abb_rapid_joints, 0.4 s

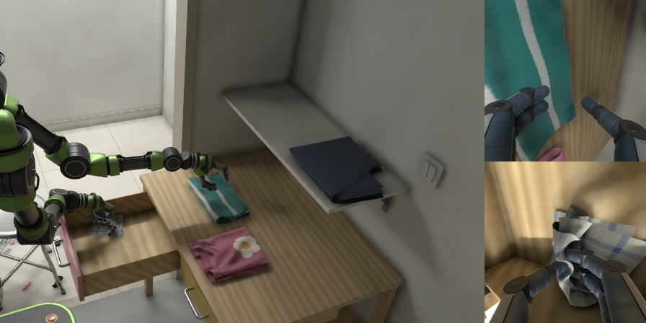R joints -69 20 51 100 68 105, 434 212 653, 56 -3 -83, -83 4 -56, 0, tips 0 -5 142, 12 8 144, -12 7 145. L joints -11 34 58 9 -12 169, 845 70 839, 62 -12 -77, 75 -20 63, 44, tips 0 31 145, 12 -30 147, -12 -30 147. Torso joints 547. Base. Camera 53 -1356 2104, 43 69 -58, 88 -46 10
T_ROB_R: MoveAbsJ [-69.0,19.6,51.0,99.7,67.9,105.1], vmax, fine, tool0;
T_ROB_R: g_MoveTo 0.0;
T_ROB_R: Set_thumb [0.0,-4.8,142.0];
T_ROB_R: Set_index [11.5,8.3,144.2];
T_ROB_R: Set_middle [-11.5,7.1,145.4];
T_ROB_L: MoveAbsJ [-11.0,33.6,58.0,8.9,-12.4,168.9], vmax, fine, tool0;
T_ROB_L: g_MoveTo 43.9;
T_ROB_L: Set_thumb [0.0,31.0,145.3];
T_ROB_L: Set_index [11.5,-29.7,146.5];
T_ROB_L: Set_middle [-11.5,-30.3,146.6];
Set_torso [547.0];
Set_base [0.0,0.0,0.0];

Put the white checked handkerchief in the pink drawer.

T_ROB_R: MoveAbsJ [-69.4,20.0,50.3,104.1,68.1,104.1], vmax, fine, tool0;
T_ROB_R: Set_thumb [0.0,10.7,133.5];
T_ROB_R: Set_index [11.5,-3.5,139.2];
T_ROB_R: Set_middle [-11.5,-8.1,137.9];
T_ROB_L: g_MoveTo 44.1;
T_ROB_L: Set_thumb [0.0,31.3,145.2];
T_ROB_L: Set_index [11.5,-29.3,146.6];
T_ROB_L: Set_middle [-11.5,-30.2,146.6];
Set_base [-0.1,0.0,0.0];
